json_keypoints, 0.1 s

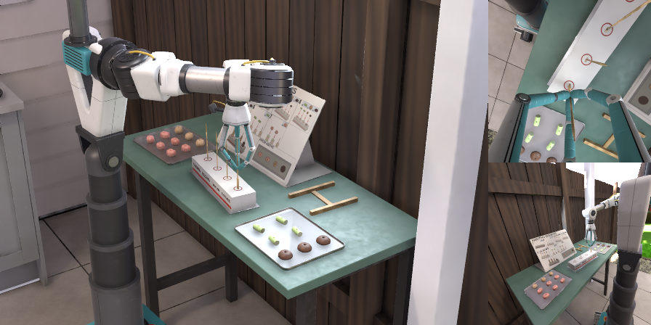R 321 -240 131, -1 0 -100, 99 -16 -1, 1, tips 0 -6 199, 6 4 200, -6 4 199. Base. Camera -902 -1849 1156, 55 71 -45, 79 -62 -1
{"arm": {"points": [321.7, -239.8, 251.2, 310.8, -237.9, 131.3, 331.3, -241.2, 131.2], "thumb": [0.0, -5.7, 199.2], "index": [6.1, 3.8, 199.7], "middle": [-6.4, 3.9, 199.0]}, "base": [0.0, 0.0, 0.000]}

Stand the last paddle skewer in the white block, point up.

{"arm": {"points": [320.9, -241.0, 248.6, 310.4, -239.1, 128.7, 330.2, -242.3, 128.6], "thumb": [0.0, -5.1, 198.9], "index": [3.1, 1.8, 197.7], "middle": [-3.5, 2.9, 198.1]}, "base": [0.0, -0.2, 0.000]}
